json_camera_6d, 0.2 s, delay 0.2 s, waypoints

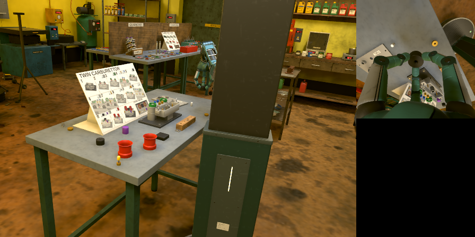R 147 -192 1659, -7 93 35, -10 35 -93, 30, tips 0 -23 152, 21 12 152, -21 12 152. Base. Camera 545, 7 -94 -35
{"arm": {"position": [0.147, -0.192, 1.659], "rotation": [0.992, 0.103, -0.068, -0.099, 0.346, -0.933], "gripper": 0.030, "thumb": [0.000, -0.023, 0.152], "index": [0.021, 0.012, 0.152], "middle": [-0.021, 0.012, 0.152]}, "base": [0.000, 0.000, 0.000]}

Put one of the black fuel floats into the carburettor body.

{"arm": {"position": [0.145, -0.191, 1.661], "rotation": [0.993, 0.098, -0.064, -0.093, 0.338, -0.936], "gripper": 0.016, "thumb": [0.000, -0.016, 0.149], "index": [0.011, 0.006, 0.148], "middle": [-0.011, 0.006, 0.148]}, "base": [-0.022, 0.000, -0.039]}
